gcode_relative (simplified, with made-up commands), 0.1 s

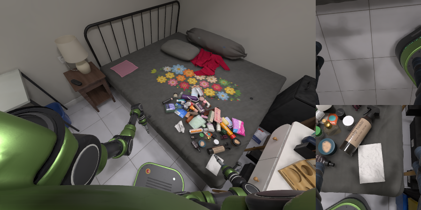R 305 -411 212, 54 -26 -80, -44 -90 0, 126, tips 0 -75 146, 12 74 147, -12 74 147. L 483 247 94, 5 0 -100, -69 -73 -3, 126, tips 0 75 145, 12 -74 147, -12 -74 147. Base. Camera 102 18 1055, 55 14 -82, 25 -97 0

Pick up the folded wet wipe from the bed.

T1 G91 G1 X0.0 Y0.0 Z-9.5
T2 G91 G1 X-0.3 Y-0.1 Z-9.4
